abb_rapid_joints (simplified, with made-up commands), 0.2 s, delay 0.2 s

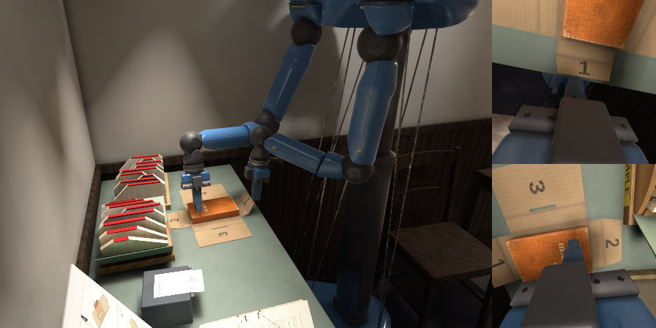R joints -17 23 72 16 -91 -73, 553 -4 43, 1 28 -96, 100 2 1, 0. L joints -42 -3 110 -4 -103 42, 345 -6 47, 9 0 -100, 1 -100 0, 0. Torso joints 830. Base. Camera 715 1065 680, -27 -87 -41, -95 30 -1
T_ROB_R: MoveAbsJ [-17.4,23.4,72.5,15.6,-90.7,-73.1], v10, fine, tool0;
T_ROB_R: g_MoveTo 0.0;
T_ROB_L: MoveAbsJ [-41.9,-3.0,109.5,-3.7,-102.8,41.8], v10, fine, tool0;
T_ROB_L: g_MoveTo 0.0;
Set_torso [829.7];
Set_base [0.0,0.0,0.0];

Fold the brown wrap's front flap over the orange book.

T_ROB_R: MoveAbsJ [-17.3,23.7,70.0,15.9,-89.2,-73.5], v50, fine, tool0;
T_ROB_L: MoveAbsJ [-39.8,-1.6,110.6,-4.7,-102.0,39.4], v80, fine, tool0;
T_ROB_L: g_MoveTo 0.3;
Set_torso [828.9];
Set_base [0.0,-0.1,0.0];
